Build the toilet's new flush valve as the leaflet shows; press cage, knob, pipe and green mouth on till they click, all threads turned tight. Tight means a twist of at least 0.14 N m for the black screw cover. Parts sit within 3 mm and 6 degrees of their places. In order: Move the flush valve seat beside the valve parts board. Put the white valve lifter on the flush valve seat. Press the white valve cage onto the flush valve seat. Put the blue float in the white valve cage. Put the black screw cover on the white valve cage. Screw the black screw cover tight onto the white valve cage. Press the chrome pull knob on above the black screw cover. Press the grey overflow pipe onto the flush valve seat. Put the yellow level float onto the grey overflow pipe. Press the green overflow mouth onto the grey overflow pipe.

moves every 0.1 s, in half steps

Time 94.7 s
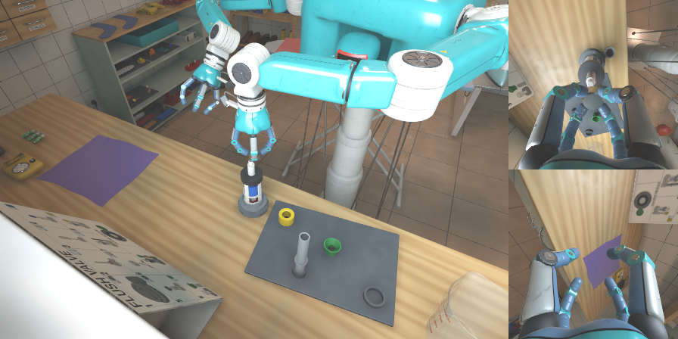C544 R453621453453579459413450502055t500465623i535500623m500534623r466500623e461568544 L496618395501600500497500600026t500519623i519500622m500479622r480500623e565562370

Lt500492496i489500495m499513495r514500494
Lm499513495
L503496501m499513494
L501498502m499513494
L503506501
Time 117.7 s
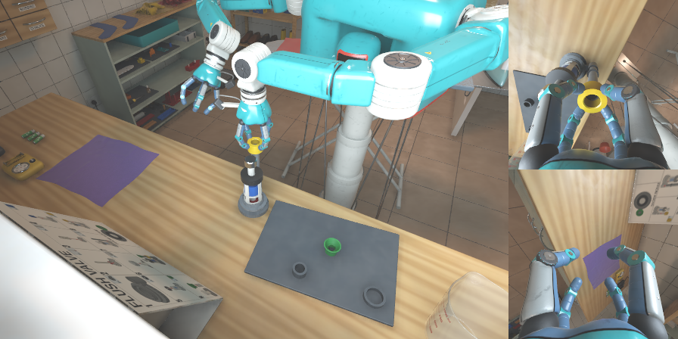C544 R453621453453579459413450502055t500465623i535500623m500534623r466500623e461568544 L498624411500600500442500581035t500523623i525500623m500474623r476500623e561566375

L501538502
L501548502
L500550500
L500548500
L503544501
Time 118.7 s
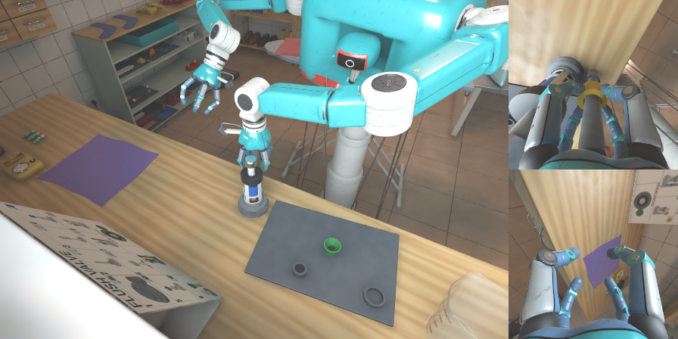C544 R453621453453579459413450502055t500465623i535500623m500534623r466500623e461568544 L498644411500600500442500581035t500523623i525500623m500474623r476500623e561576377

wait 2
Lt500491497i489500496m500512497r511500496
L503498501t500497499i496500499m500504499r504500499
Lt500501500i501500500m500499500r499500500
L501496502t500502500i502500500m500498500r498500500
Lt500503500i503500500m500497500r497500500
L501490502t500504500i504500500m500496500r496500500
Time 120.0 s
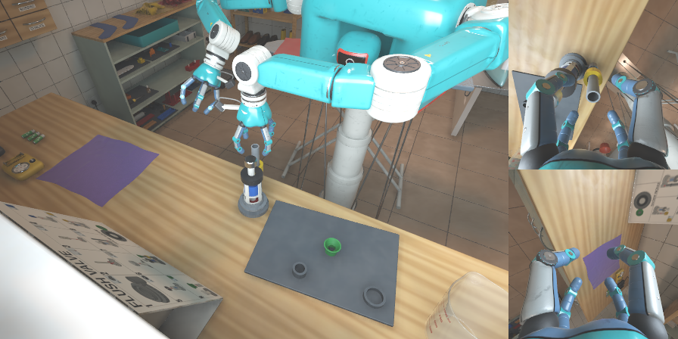C544 R453621453453578459414450503055t500465623i535500623m500534623r466500623e461568544 L498622410499600500442499581073t500543624i543500623m500457623r458500623e562567375

L529398471497500507500
L554436443495500515500
L575472418494500523500
L585494407493500522500
L585498407494500513500
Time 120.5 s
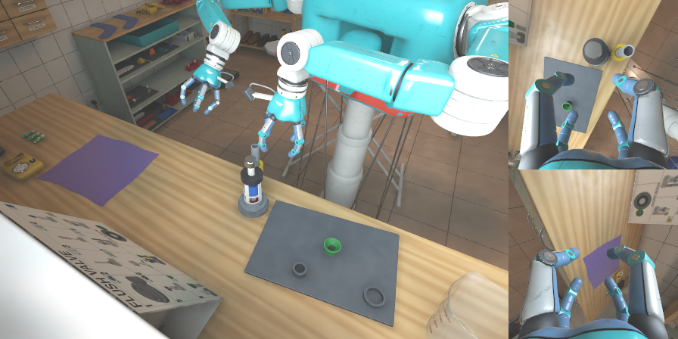C544 R453621453453579459413450502055t500465623i535500623m500534623r466500623e461568544 L515611390483598495442494582074t500544624i543500623m500456623r457500623e581559354

L581498409496500505500
L582498406496500498500
L582498406501500487500
L579500408506500480500
L571506415509500477500
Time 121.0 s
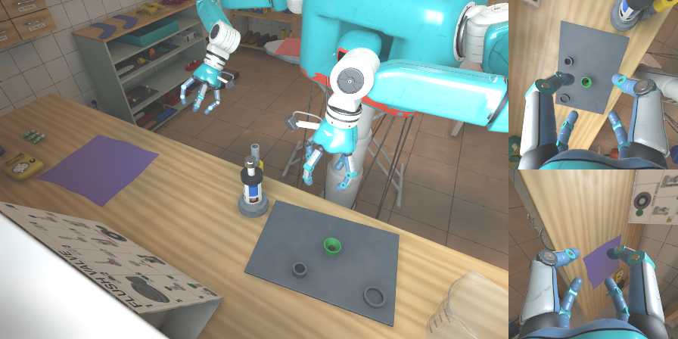C544 R453621453453579459413450502055t500465623i535500623m500534623r466500623e461568544 L537612364491600496442498582074t500544624i543500623m500456623r457500623e608558342

L564518425509500477500
L542540451506500487500
L521560477
L507572493
L502572499
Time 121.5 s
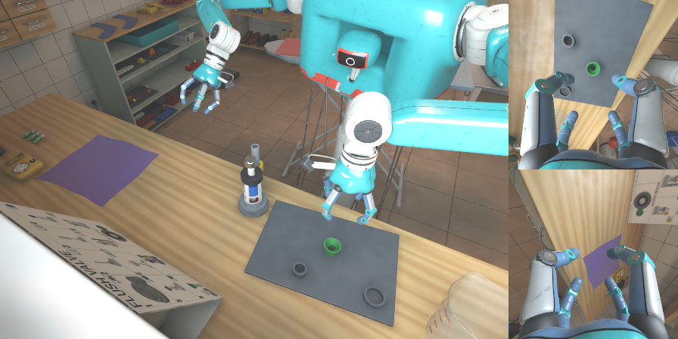C544 R453621453453579459413450502055t500465623i535500623m500534623r466500623e461568544 L544624355500600500442500582074t500544624i543500623m500456623r457500623e616563340

L500572500500500500500
L500572500
L501574502
L501572502
L500564500
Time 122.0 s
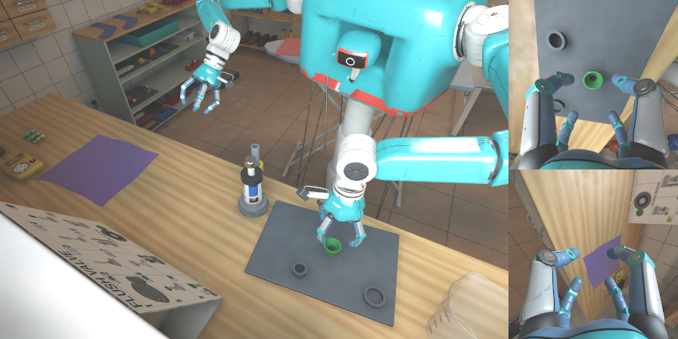C544 R453621453453579459413450502055t500465623i535500623m500534623r466500623e461568544 L544647355500600500442500582074t500544624i543500623m500456623r457500623e614574342

L500550500
L501528502
hold
hold
hold
hold
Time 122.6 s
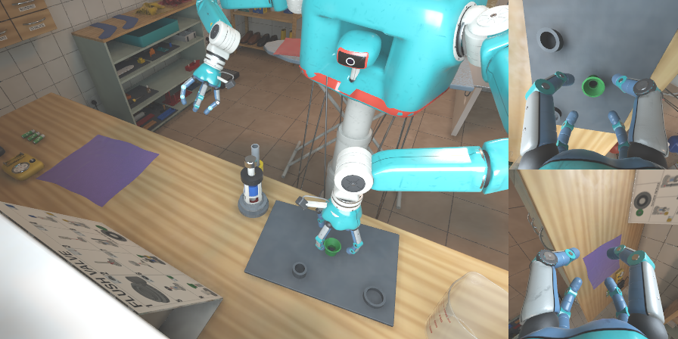C544 R453621453453579459413450502055t500465623i535500623m500534623r466500623e461568544 L544653355500600500442500582074t500544624i543500623m500456623r457500623e613578342

L500514500t500496500i496500500m500504500r504500500
L500532500t500495500i495500500m500505500r505500500
L501540502t500495500i495500500r505500500
L501538502t500494500i495500500m500505500r505500500
L501532502t500494500i495500500m500505500r505500500
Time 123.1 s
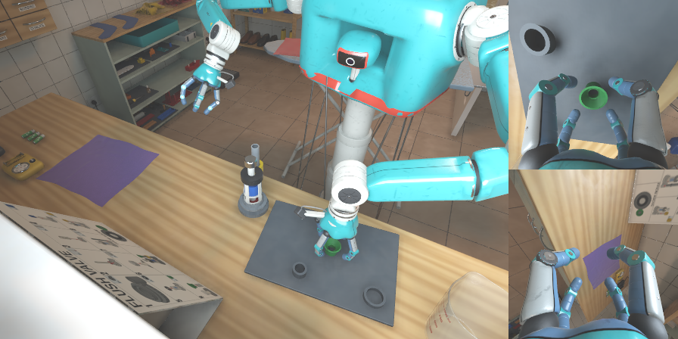C544 R453621453453579459413450502055t500465623i535500623m500534623r466500623e461568544 L544662355500600500442500582061t500537624i538500623m500462624r462500623e612583344

L500526500t500494500i495500500m500506500r505500500
L503514501t500494500i495500500m500506500r506500500
Lt500494500i495500500m500506500r506500500
Lt500494500i495500500m500506500r506500500
Lt500494500i495500500m500506500r506500500
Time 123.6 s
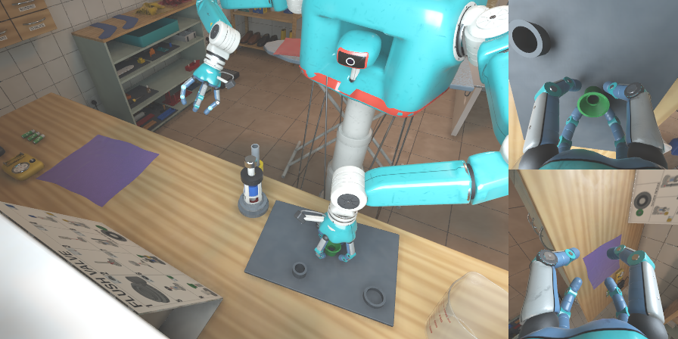C544 R453621453453579459413450502055t500465623i535500623m500534623r466500623e461568544 L544665355500600500442500582044t500527624i531500623m500470624r470500623e612585344

Lt500494500i495500500m500506500r506500500
Lt500494500i495500500m500506500r506500500
L500498500t500494500i495500500m500506500r506500500
Lt500494500i495500500m500506500r506500500
L501500502t500494500i495500500m500506500r506500500
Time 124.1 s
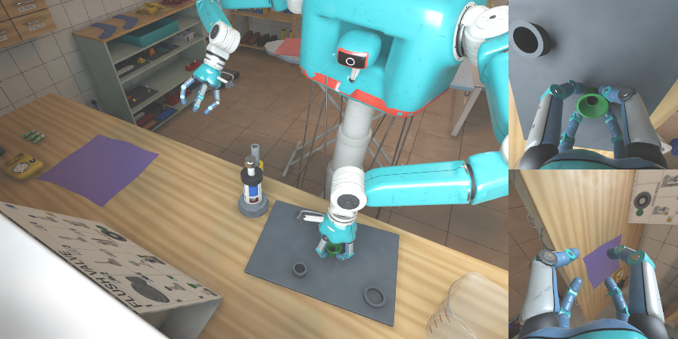C544 R453621453453579459413450502055t500465623i535500623m500534623r466500623e461568544 L544665355500600500442500582027t500519624i524500623m500478624r479500624e612585344

L501500502i495500500m500504500r506500500
L501500502t500499499i494500500m500501499r506500500
Li494500500r501500499
Lt500496498i498500499m500505498r504500498
Lt500491497i492500496m500513496r511500495
Lt500487495i486500493m500519493r518500492
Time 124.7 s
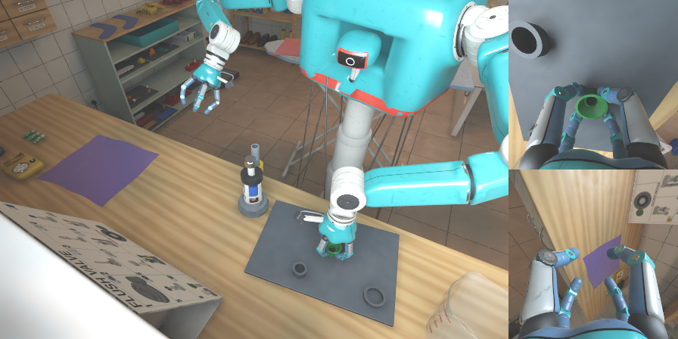C544 R453621453453579459413450502055t500465623i535500623m500534623r466500623e461568544 L544665355500600500442500582024t500516624i519500623m500479624r482500623e612585344

Li486500493m500518492r517500492
Lr515500493
hold
L500494500i486500493
L501472502
L499446503
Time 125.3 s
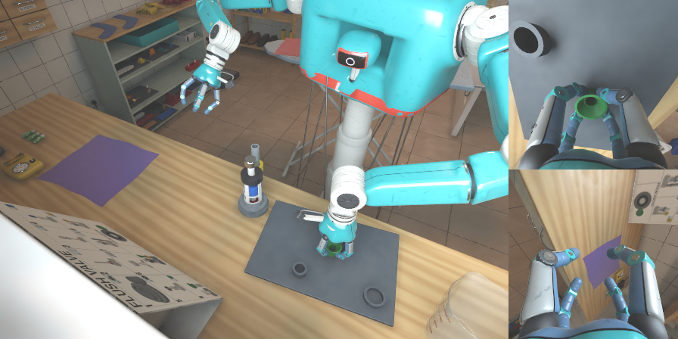C544 R453621453453579459413450502055t500465623i535500623m500534623r466500623e461568544 L544663355500600500442500582023t500516623i519500623m500479624r483500623e612584344

L495422508
L489408517
L477410531
L466414546
L451426560
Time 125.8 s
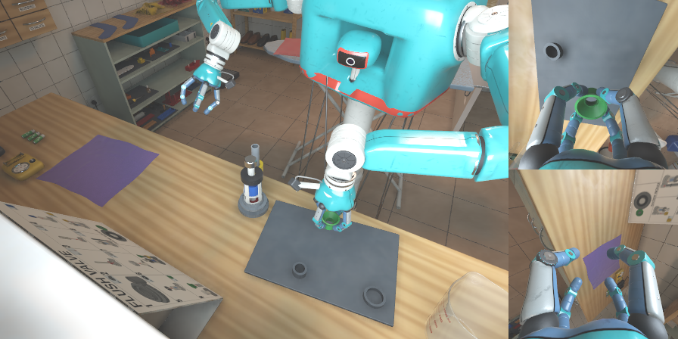C544 R453621453453579459413450502055t500465623i535500623m500534623r466500623e461568544 L539641361499600500442500582023t500516623i519500623m500479624r483500623e609574343

L441440571
L435452580
L432460582
L431464585
L431464585
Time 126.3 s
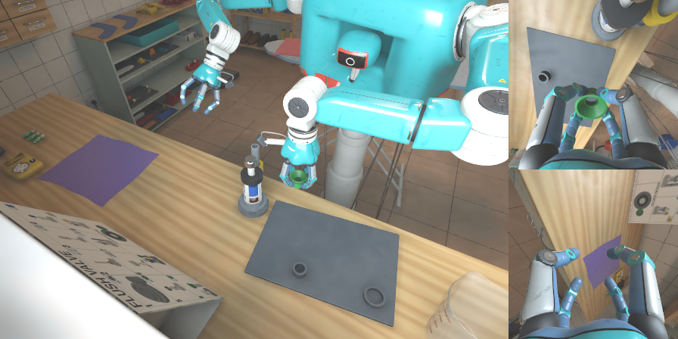C544 R453621453453579459413450502055t500465623i535500623m500534623r466500623e461568544 L523629380500600500442500582023t500516623i519500623m500479624r483500623e587570351

L431464585
L432466582
L434466581
L437466579
L450472563t500490495i486499493r514499493
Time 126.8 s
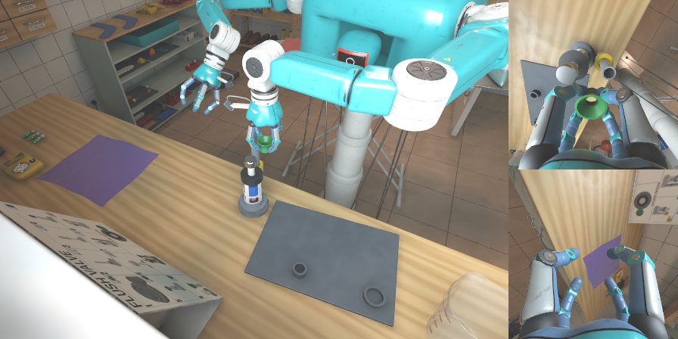C544 R453621453453579459413450502055t500465623i535500623m500534623r466500623e461568544 L503619405500600500442500582023t500516623i519500623m500479624r483500623e566565369

L466480543i486499493r514499493
L484488523i486499493r514499493
Li486499493r514499493
Li486498493m501518491r514498493
Li486498493r514498493
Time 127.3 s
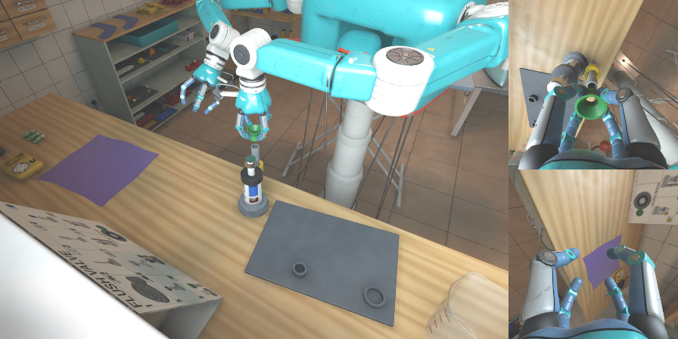C544 R453621453453579459413450502055t500465623i535500623m500534623r466500623e461568544 L498617411500600500442500581023t500516623i519500623m500479624r483500623e561564375

L501502502i486498493r514498493
L501514502i486498493r514498493
L501526502i486498493r514498493
L501526502i486498493r514498493
L501520502i486498493r514498493
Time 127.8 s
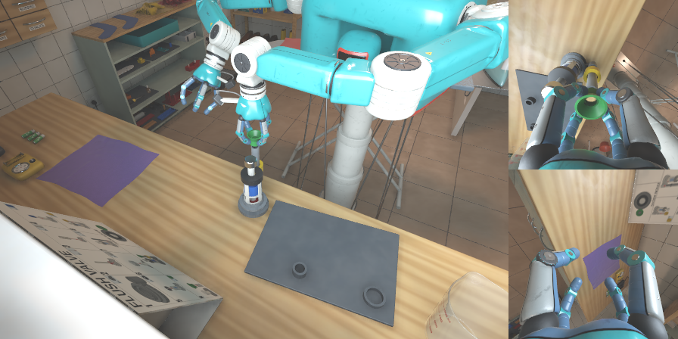C544 R453621453453579459413450502055t500465623i535500623m500534623r466500623e461568544 L498622411500600500442500581023t500516623i519500623m500479624r483500623e561566375

L500518500i486498493r514498493
L500518500i486498494m501518492r514498494
L503518501i486498494m501518492r514498494
L503516501i486498494m501518492r514498494
L500508500i485498493r514498493
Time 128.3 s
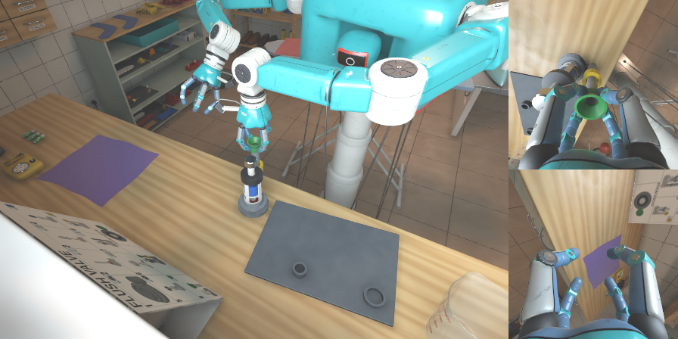C544 R453621453453579459413450502055t500465623i535500623m500534623r466500623e461568544 L498627411500600500442500582023t500515623i519500623m500479624r483500623e561569375

Lt500489495i484498493m501519491r515498493
Lt500488494i482498491m501521489r516498491
L502504499t500487493i481498490m501523488r518498490
Lt500486492i479498488m501525487r520498489
L502508499t500484492i477498487m501526486r521498488
L502514499t500483491i476498486m501528484r523498487
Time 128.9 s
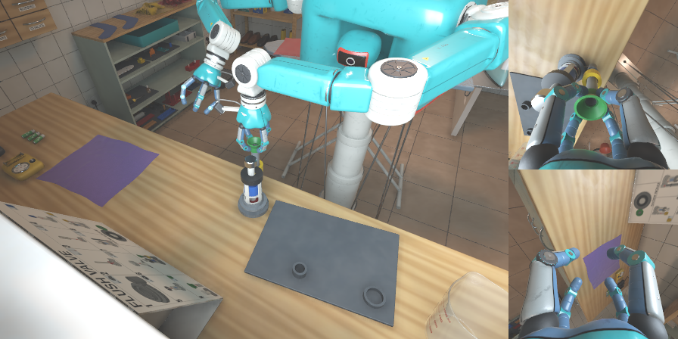C544 R453621453453579459413450502055t500465623i535500623m500534623r466500623e461568544 L498627411499600500442500582022t500515623i519500622m500479623r484500623e561569375

L502518499i475498486m501529484r524497486
L502522499t500483490i474497485m501529484r524497486
L502522499t500482490i475500486r525500485
hold
L502510499t500481489i474500485m500530483r526500484
L502500499
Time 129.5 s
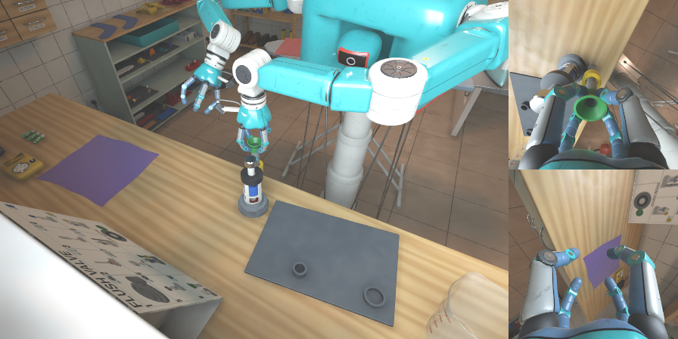C544 R454621453453578459414450502055t500465623i535500623m500534623r466500623e461568544 L498628411499600500442500582022t500514623i519500622m500479623r484500622e561569376

L502494499
L502490499
L502490499
hold
Lt500484491i477500488m500526486r522500487
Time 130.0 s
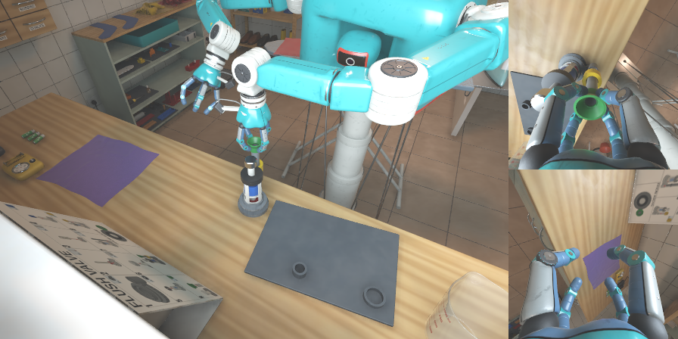C544 R453621453453579459413450502055t500465623i535500623m500534623r466500623e461568544 L498627411500600500442500582022t500514623i519500623m500479623r484500622e561569375

Lt500487494i481500491m500522490r518500491
hold
L501500502
L501506502t500488494i482500492m500522490r517500491
Li484500492m500520491r516500492
Lt500489495i485500493m500519492r515500493
Lt500489494i483500492m500520491r516500492
Lt500488493i482500491m500521490r517500491
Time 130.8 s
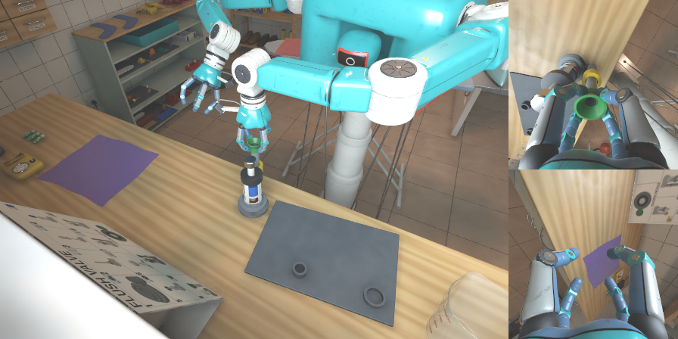C544 R453621453453579459413450502055t500465623i535500623m500534623r466500623e461568544 L498627411500600500442500582023t500515623i519500623m500479624r484500623e561569376

Lt500490495i486500494m500517493r514500493
Lt500497499i495500498m500506498r505500498
Lt500501500i501500500m500499500r499500500
Lt500502500i502500500m500498500r498500500
Lt500503500i503500500m500497500r497500500
Lt500504500i504500500m500496500r496500500
Lt500514500i512500500m500489499r488500500
Lt500520500i519500500m500483499r481500500
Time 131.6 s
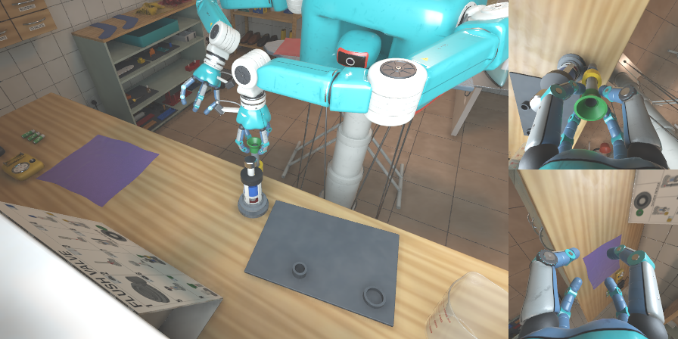C544 R453621453453579459413450502055t500465623i535500623m500534623r466500623e461568544 L498628411500600500442500582036t500522624i526500623m500473624r478500623e561569375

Lt500525499i524500500m500478499r475500500
Li516500500m500485500r481500500
Li508500500m500492500
Lt500503500
L503494501
